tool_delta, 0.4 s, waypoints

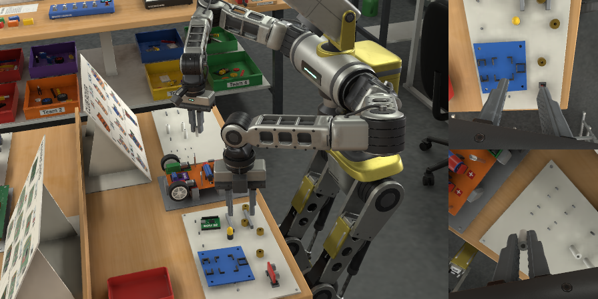R -122 845 1498, 0 100 0, -94 0 35, 11. L 1 798 1031, 0 100 0, 100 0 -2, 38. Base. Camera 948, -2 53 85, 100 5 0

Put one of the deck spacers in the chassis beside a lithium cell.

R553396488500500506489 L500500500 B500500500
